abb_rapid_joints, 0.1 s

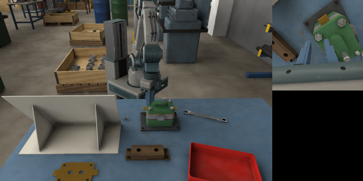R joints 28 17 -18 103 6 61 120, 403 -319 153, 0 0 -100, -20 98 0, 26. Torso joints 433. Base. Camera 837 -902 635, -57 64 -51, 75 66 -1
MoveAbsJ [28.0,17.3,-18.1,102.9,5.9,60.6,120.1], vmax, fine, tool0;
g_MoveTo 26.1;
Set_torso [432.8];
Set_base [0.0,0.0,0.0];

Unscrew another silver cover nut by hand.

MoveAbsJ [28.0,17.9,-18.0,104.1,6.2,58.9,119.9], vmax, fine, tool0;
